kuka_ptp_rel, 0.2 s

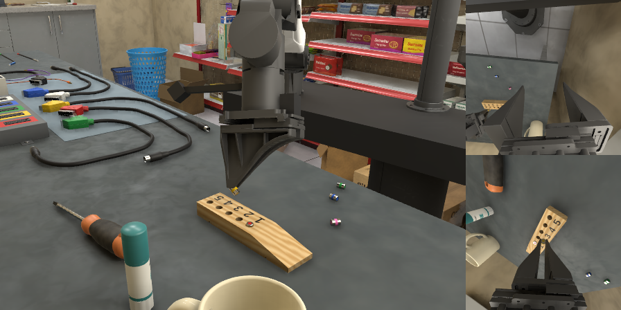R joints 32 42 75 40 86 -74, 523 -45 63, 29 27 -92, -90 -25 -36, 8. L joints 12 3 102 71 89 15, 315 232 172, 7 -4 -100, -5 100 -4, 75. Camera 900 324 317, -66 -65 -38, -70 72 0

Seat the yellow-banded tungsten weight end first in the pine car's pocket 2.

R: PTP_REL {A1 2.45, A2 4.12, A3 -7.06, A4 5.60, A5 6.57, A6 -8.84}
R: GRIP(5.0)
